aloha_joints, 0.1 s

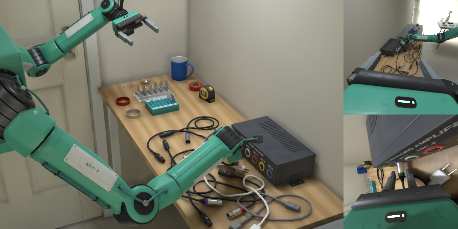R joints 40 24 -31 71 -114 53 27, 789 -183 41, 53 58 -62, -7 -70 -71, 29. L joints 45 42 -19 93 111 -73 121, 653 227 347, 23 -93 -27, -97 -18 -19, 110. Torso joints 634. Camera -27 -1276 918, 41 77 -48, 88 -47 -1
[0.790, 0.727, -0.329, 1.627, 1.936, -1.280, 2.120, 1.00, 0.695, 0.427, -0.546, 1.231, -1.988, 0.922, 0.476, 0.27, 0.634]

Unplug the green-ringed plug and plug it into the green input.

[0.790, 0.727, -0.328, 1.627, 1.936, -1.280, 2.119, 1.00, 0.694, 0.424, -0.548, 1.228, -1.991, 0.918, 0.476, 0.27, 0.634]
